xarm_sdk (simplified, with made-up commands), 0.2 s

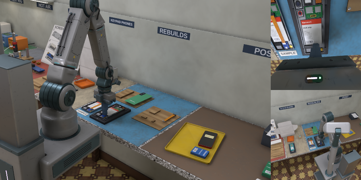R 382 16 34, 0 0 -100, -14 -99 0, 0. Base. Camera -716 -830 771, 78 48 -40, 53 -85 3
arm.set_servo_cartesian([381.7, 15.9, 33.5, -179.9, -0.1, -8.0])
arm.set_gripper_position(0)
base.move(0.0, 0.0, 0.0)

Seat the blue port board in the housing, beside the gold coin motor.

arm.set_servo_cartesian([379.6, 16.2, 32.5, -180.0, -0.1, -8.5])
arm.set_gripper_position(2)
